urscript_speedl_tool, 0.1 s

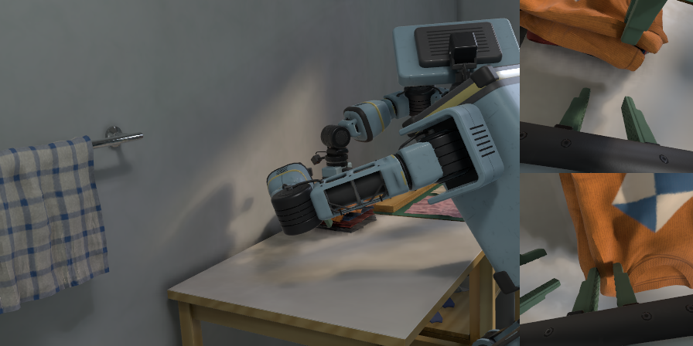R 211 440 1774, 0 100 0, 56 0 83, 20. L 146 473 1700, 37 77 53, 83 -1 -56, 45. Base. Camera 1280, -1 18 98, 100 7 0

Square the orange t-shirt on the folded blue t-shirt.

speedl(in_tool([0.000, 0.000, 0.000, 0.00, 0.00, 0.00]), a=5) # right
rq_move(216) # right
speedl(in_tool([0.000, 0.000, 0.000, 0.00, 0.00, 0.00]), a=5) # left
rq_move(151) # left
set_base([0.000, 0.000, 0.00])
